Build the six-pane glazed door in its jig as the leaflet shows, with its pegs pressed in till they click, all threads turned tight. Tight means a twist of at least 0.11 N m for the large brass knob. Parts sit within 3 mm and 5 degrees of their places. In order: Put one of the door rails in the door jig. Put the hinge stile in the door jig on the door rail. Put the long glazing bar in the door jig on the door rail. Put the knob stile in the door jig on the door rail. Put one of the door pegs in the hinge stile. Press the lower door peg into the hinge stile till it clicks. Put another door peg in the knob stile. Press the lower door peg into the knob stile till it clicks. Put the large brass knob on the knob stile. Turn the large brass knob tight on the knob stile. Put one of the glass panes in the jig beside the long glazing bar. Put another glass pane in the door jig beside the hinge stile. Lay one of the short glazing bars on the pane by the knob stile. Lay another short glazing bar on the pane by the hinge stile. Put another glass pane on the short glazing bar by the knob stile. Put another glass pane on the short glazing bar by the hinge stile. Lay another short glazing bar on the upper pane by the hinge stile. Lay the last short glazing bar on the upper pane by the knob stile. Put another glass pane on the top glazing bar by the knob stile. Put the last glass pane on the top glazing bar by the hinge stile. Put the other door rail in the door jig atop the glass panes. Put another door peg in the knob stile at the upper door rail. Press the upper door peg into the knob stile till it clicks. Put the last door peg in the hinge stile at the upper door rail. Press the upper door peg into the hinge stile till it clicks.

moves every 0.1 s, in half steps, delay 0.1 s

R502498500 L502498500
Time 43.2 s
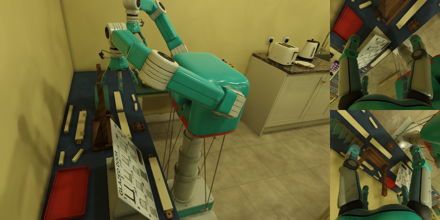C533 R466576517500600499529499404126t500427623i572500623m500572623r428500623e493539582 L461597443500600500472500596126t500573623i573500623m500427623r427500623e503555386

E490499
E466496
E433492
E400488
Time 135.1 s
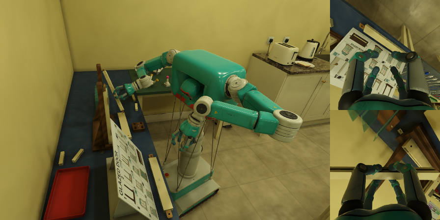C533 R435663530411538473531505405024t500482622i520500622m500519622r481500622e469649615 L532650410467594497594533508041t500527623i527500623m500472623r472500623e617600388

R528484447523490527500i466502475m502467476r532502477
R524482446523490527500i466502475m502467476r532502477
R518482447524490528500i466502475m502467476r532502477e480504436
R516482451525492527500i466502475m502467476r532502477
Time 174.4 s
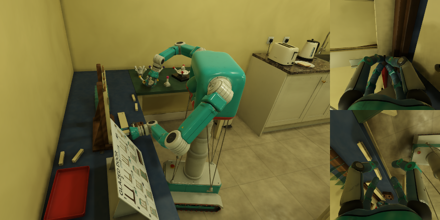C533 R485674602471595486564508424044t500471623i529500623m500528623r471500623e544615667 L448693463406519472493569572009t500511624i512500623m500488623r489500623e529657418

Li490501495m501509496
L500498500i490501495m501509496
L496498498m501509495r509501495
L492498498500500502500m501509495r509501495
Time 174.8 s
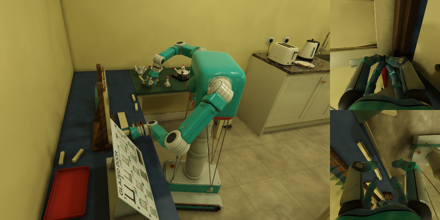C533 R485674602471595486564508424044t500471623i529500623m500528623r471500623e544615667 L448693463406519472493569572009t500511624i512500623m500488623r489500623e529657418

L492500498m501509495r509501495
L494502496m502509496
L496500498m502509496r509501496
Li489501494m502510495r509501495
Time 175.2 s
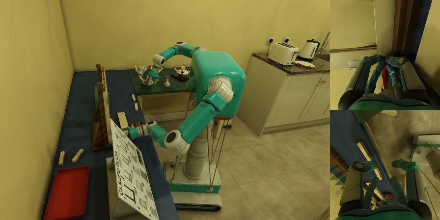C533 R485674602471595486564508424044t500471623i529500623m500528623r471500623e544615667 L446694463406519472493569572008t500511624i512500623m500488623r489500623e529657419

Lt500491495i488501493m502511494r511501494
Lt500490494i487501493m502512494r512501493
L498498498t500488493i484501491m502515492r515501491
L496500496t500484490i478501486m501521487r521501486
L492502496m501522487
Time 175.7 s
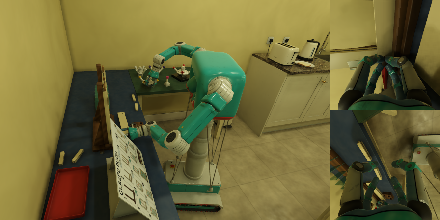C533 R485674602471595486564508424044t500471623i529500623m500528623r471500623e544615667 L446694463406519472493569572008t500510623i511500623m500489623r490500623e529657419

L490502496m502522487
L490502494m502521487
Lm502521487
Lt500488493i483500491m501516491r516500491
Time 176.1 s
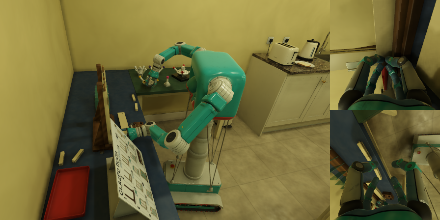C533 R485674602471595486564508424044t500471623i529500623m500528623r471500623e544615667 L445694462406518473492569572007t500510623i511500622m500489623r490500623e529657419

L498500498t500496498i494500497m500506497r506500497
Lt500501500i501500500m500499500r499500500
Lt500502500i502500500m500498500r498500500
Lt500503500i503500500m500497500r497500500
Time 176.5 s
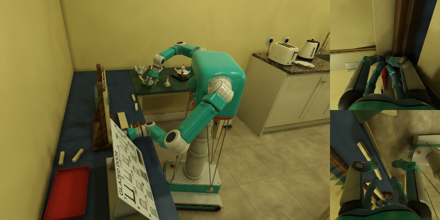C533 R485674602471595486564508424044t500471623i529500623m500528623r471500623e544615667 L445695462406518472492569572010t500512623i513500623m500488623r488500623e529657419

Lt500504500i504500500m500496500r496500500
Lt500505500i504500500m500496500r494500500
Lt500503500i504500500r493500501
Lt500503500i501500500r492500501
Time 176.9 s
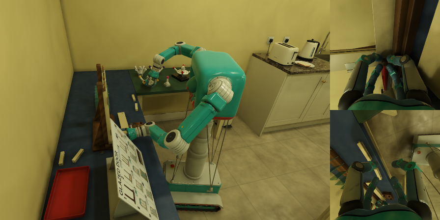C533 R485674602471595486564508424044t500471623i529500623m500528623r471500623e544615667 L444694462406519472492569572017t500515623i517500623m500484623r488500621e529657419

Lt500503500r492500502
L502500500r491500502
L510500502r491500503
L518502504t500502501r491500503
L524502506t500499499i496500498m500504498r500500501
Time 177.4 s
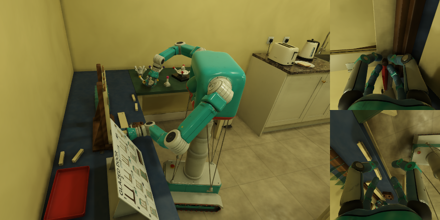C533 R485674602471595486564508424044t500471623i529500623m500528623r471500623e544615667 L445694462406519472492569572021t500517623i517500623m500483623r483500622e529657419

L524502506t500494497i490500495m500510495r509500496
L516500504t500489495i484500492m500516492r518500492
Lr516500492
Li492500496m500508496r509500495
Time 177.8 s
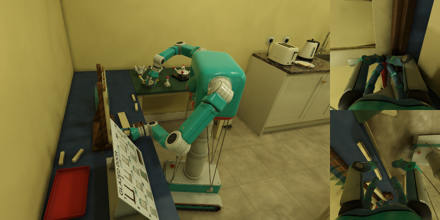C533 R485674602471595486564508424044t500471623i529500623m500528623r471500623e544615667 L449695463406519472493569572004t500510619i507500618m500493618r491500618e530658419

Lt500504504i506500505m500494505r494500505
Lt500503504i505500505m500495505r495500505
Li503500504m500497504
Lt500498501i499500502m500501502r501500502
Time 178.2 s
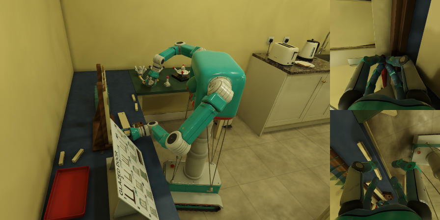C533 R485674602471595486564508424044t500471623i529500623m500528623r471500623e544615667 L449695463406519472493569572010t500512623i511500623m500488623r488500623e530658419

Lt500496501i497500501m500504501r503500501
Lt500495500i496500500m500505500r504500500
Lt500495500i495500500m500506500r505500500
Lt500494500i495500500m500506500r505500500
Li494500500r506500500
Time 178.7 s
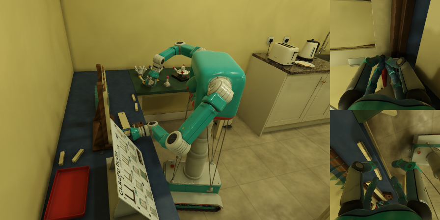C533 R485674602471595486564508424044t500471623i529500623m500528623r471500623e544615667 L449695463406519472493569572002t500508624i509500624m500492624r491500623e530658419

L496498498t500496498i495500497m500506497r505500497
L490498496t500493496i490500495m500510495r509500495
L488496496t500494497i491500496m500509496r508500496
L488496494t500493497i490500496m500509496r509500496e490492502
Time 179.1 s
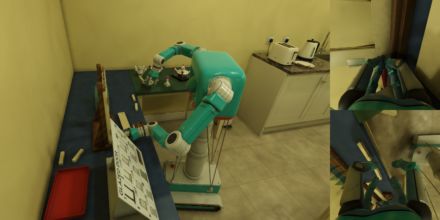C533 R485674602471595486564508424044t500471623i529500623m500528623r471500623e544615667 L448695463406519472493569572000t500506624i508500624m500493625r492500624e530658419

L486496492
L482496490m500509495
L480496488i491500495r508500496
L482496490t500494497i492500496
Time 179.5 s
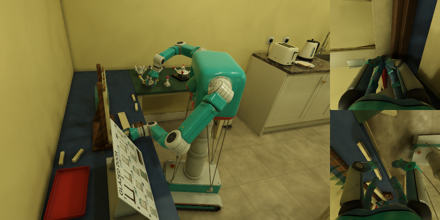C533 R485674602471595486564508424044t500471623i529500623m500528623r471500623e544615667 L446695463406519473493569572000t500506625i507500625m500494625r492500624e529657419

L484496490i492500496
Li492500496
Lt500494496m500508496
hold
hold
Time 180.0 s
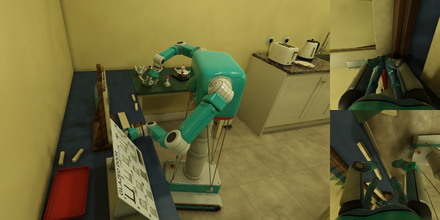C533 R485674602471595486564508424044t500471623i529500623m500528623r471500623e544615667 L446694463406519473493569572000t500506624i507500624m500494624r492500624e529657419

L490498494i493500496
L496498496t500495497
L500498498
L502498500m500507496
L506498502
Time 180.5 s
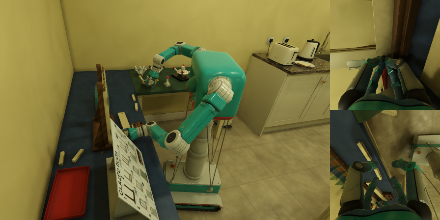C533 R485674602471595486564508424044t500471623i529500623m500528623r471500623e544615667 L446694463406519472493569572000t500506624i507500624m500494624r492500624e529657419

L510498504
L516496506r507500496
L522492506i493500496
L530490508
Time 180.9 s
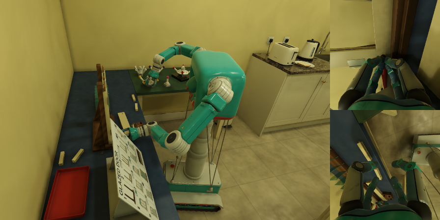C533 R485674602471595486564508424044t500471623i529500623m500528623r471500623e544615667 L448694463406519472493569572000t500506624i507500624m500493624r492500624e530658419

L536488510t500496497m500507496e506502494
L534490508t500501498i499500498m500501498r501500498
L524492506t500510499i509500499m500490499r491500499
L514496504t500516499i516500499m500484499r485500499
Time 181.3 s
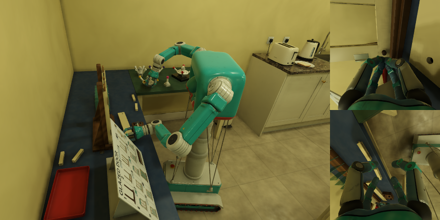C533 R485674602471595486564508424044t500471623i529500623m500528623r471500623e544615667 L455693465406519473493569572000t500507623i508500624m500493624r492500624e532658417

Lt500515500i516500500m500484500r486500500
Lt500509500i511500500m500489500
hold
Li501500500
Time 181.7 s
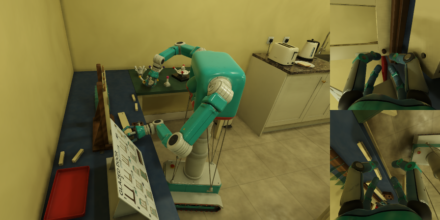C533 R485674602471595486564508424044t500471623i529500623m500528623r471500623e544615667 L456693466406519472493569572030t500523623i522500623m500479623r479500623e532659417

Lt500499500m500500501
Lm500501500r501500500
Li499500500m500501500r501500500
hold
L502496498502502494500i498500501m500501500
L502492498504504488500
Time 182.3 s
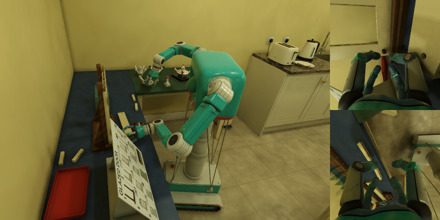C533 R485674602471595486564508424044t500471623i529500623m500528623r471500623e544615667 L456693466406519473493569572031t500522623i523500623m500478623r478500623e532659417

L502482496506506482500i499500500
L504470496510508476500
L508456494512510470500e492450458
L512442490512510468500e490436454
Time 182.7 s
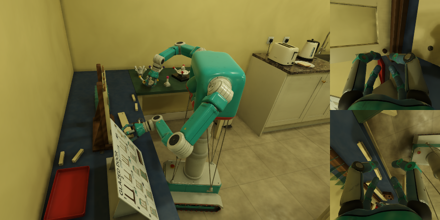C533 R485674602471595486564508424044t500471623i529500623m500528623r471500623e544615667 L457689465409535479507565576030t500522623i521500623m500478623r478500623e532654412

L512426486512510466500e492428452
L514418484512512466500e494420452
L516414484512512466500e496414454
L516414482512510466500t500500501e500410458
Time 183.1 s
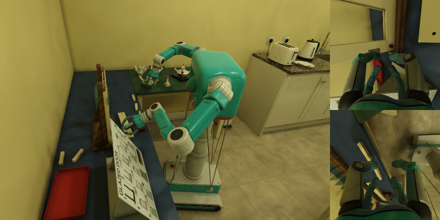C533 R485674602471595486564508424044t500471623i529500623m500528623r471500623e544615667 L461671462421560492531552580030t500522623i522500623m500478623r478500623e530634399

L518418478512510466500
L520420476512510464500
L524430476512510464500
L528442476512510464500
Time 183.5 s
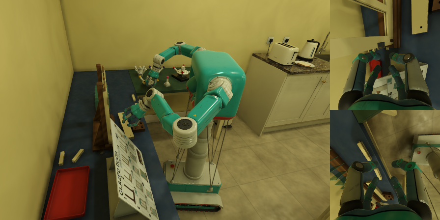C533 R485674602471595486564508424044t500471623i529500623m500528623r471500623e544615667 L465655458438578504549535580030t500522623i522500623m500478623r478500623e533616392

L538460476510510464500
L548474476510508464500
L560492480510506466500
L566504486508504470500
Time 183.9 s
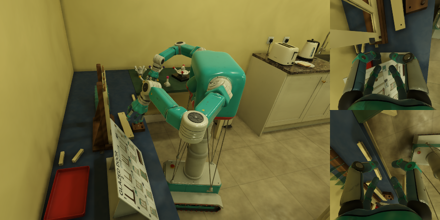C533 R485674602471595486564508424044t500471623i529500623m500528623r471500623e544615667 L476650453461591513560515579030t500522624i522500623m500478623r478500623e539607388

L556508492506502478500
L538504496504498484500
L518500498
hold
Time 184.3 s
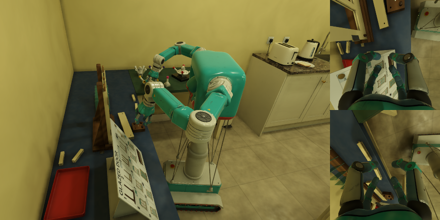C533 R485674602471595486564508424044t500471623i529500623m500528623r471500623e544615667 L484651452472595516561505579030t500522624i522500623m500478623r478500623e543606386

hold
B500500501
B502500510
B506500526
R500498498 L502500498 B510501544
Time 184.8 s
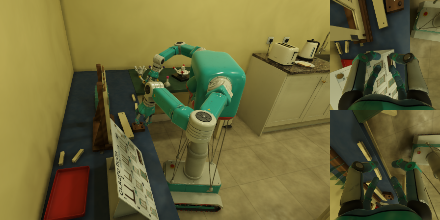C533 R483674601472595485565508425044t500471623i529500623m500528623r471500623e539615666 L485651450472595516560505580030t500522624i522500623m500478623r478500623e546606385

R498498496 B513502557
B514503562
B514505559
L502496500 B513507548
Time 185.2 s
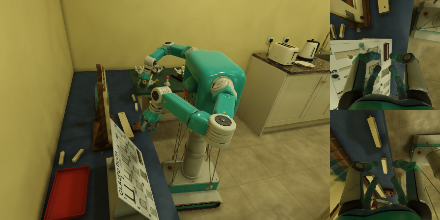C533 R465674581475595480578508438044t500471623i529500623m500528623r471500623e506615655 L495652434469595510544505589030t500522624i522500623m500478623r478500623e568606381

B510509531
B507511515
R503498505 L499496502
R505496504
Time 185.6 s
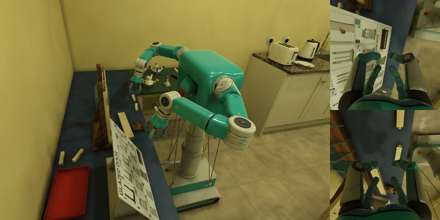C533 R456674570477595478583508445044t500471623i529500623m500528623r471500623e494615649 L499652426469595507536505593030t500522624i522500623m500478623r478500623e574606380

hold
L502498501
hold
hold
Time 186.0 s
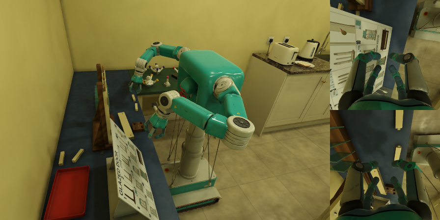C533 R457674571477595478583508445044t500471623i529500623m500528623r471500623e495615650 L499652427469595507536505593030t500522624i522500623m500478623r478500623e574606380

hold
hold
hold
R502502486t500503500i498500500m500497500r502500500 B500500500
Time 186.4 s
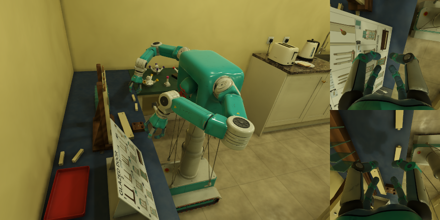C533 R457674571477595478583508445044t500471623i529500623m500528623r471500623e495615650 L499652427469595507536505593030t500522624i522500623m500478623r478500623e574606380

R503508468502500499500t500510500i490500500m500494500r510500500
R506512443505500497500t500505500i490500500r511500500
R508514425505498497500t500505500i495500500m500494500r504500500
R513516408506498495500t500504500i496500500m500494500r505500500
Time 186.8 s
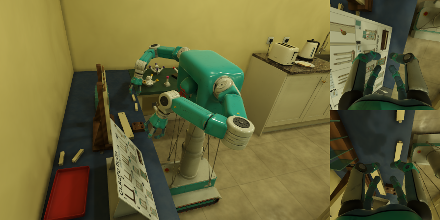C533 R458677562478596480583508445032t500478623i521500623m500524623r479500623e488622640 L499652427469595507536505593030t500522624i522500623m500478623r478500623e574606380

R515516400506498493500t500504498i495500498m500495498r504500498
R516510396508498494500t500512495i483500492m500484492r517500493
R516506396508498494500t500503499i495500498m500495498r504500499
R518502397506498493500t500508497i490500495m500488495r510500495
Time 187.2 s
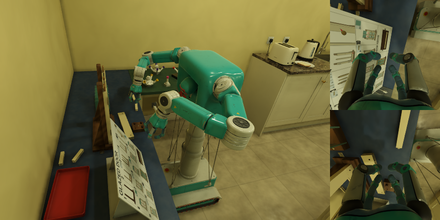C533 R460680544482597484584507447020t500483622i515500621m500517621r484500621e479629624 L499652427469595507536505593030t500522624i522500623m500478623r478500623e574606380

R519500395507498492500t500495503i508500504m500506504r493500504
R518500397509496490500
R518502397511496491500m500508504
R519508408512496489500
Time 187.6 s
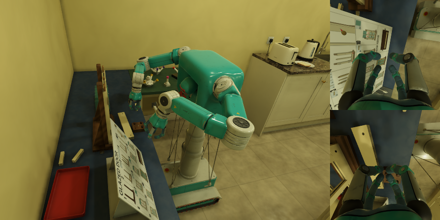C533 R464681518490599491586504449018t500483623i516500622m500515622r484500622e473632592 L499652427469595507536505593030t500522624i522500623m500478623r478500623e574606380

R516516423512494489500
R510524451509496490500
R505524476507498492500
R502516494504498495500
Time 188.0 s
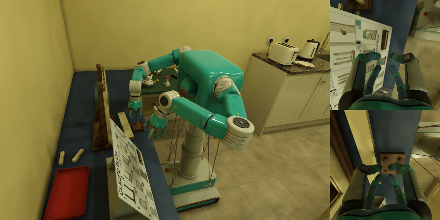C533 R467686504498600499588501452022t500482623i518500623m500518623r482500623e474633576 L499652427469595507536505593030t500522624i522500623m500478623r478500623e574606380

hold
hold
hold
hold
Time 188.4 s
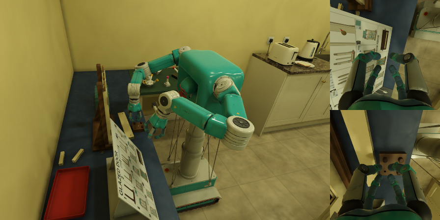C533 R467687504500600500588500453022t500482623i518500623m500518623r482500623e475633576 L499652427469595507536505593030t500522624i522500623m500478623r478500623e574606380

R498508508
R498518514
R498528514502500501500
R499532510
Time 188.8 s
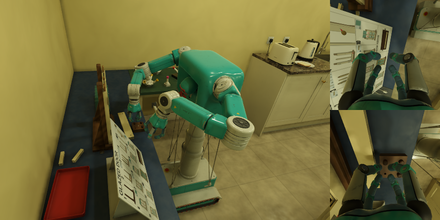C533 R466690506500600500588500453022t500482623i518500623m500518623r482500623e475635577 L499652427469595507536505593030t500522624i522500623m500478623r478500623e574606380

R501532504
R501526502
R502512501
hold
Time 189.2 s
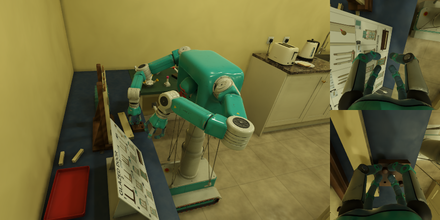C533 R466697507500600501588501453022t500482623i518500623m500518623r482500623e476638577 L499652427469595507536505593030t500522624i522500623m500478623r478500623e574606380

hold
Rt500505500i496500500m500495500r505500500
R500498500
Rt500505500i495500500r505500500
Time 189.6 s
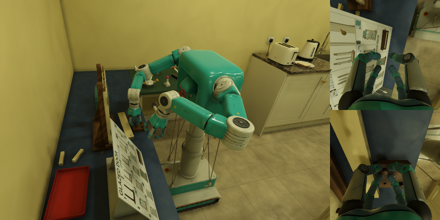C533 R466697507500600501588501453021t500483623i518500623m500517623r483500623e476638577 L499652427469595507536505593030t500522624i522500623m500478623r478500623e574606380

Rt500505500i495500500m500495500r506500500
Rt500505500i495500500m500495500r505500500
Rt500502500i495500500m500497500r506500500
Rt500503498i496500498m500496498r504500498
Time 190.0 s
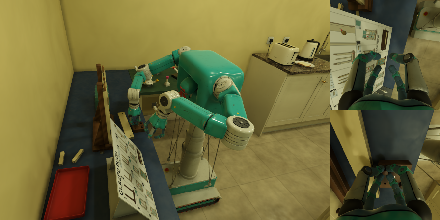C533 R466697506500600501588501453011t500488624i513500624m500513624r488500624e476638577 L499652427469595507536505593030t500522624i522500623m500478623r478500623e574606380

Rt500506496i491500495m500491495r509500495
Rt500510494i487500492m500486492r513500491
R502498501i486500492m500486492r514500492
R502488501r513500492
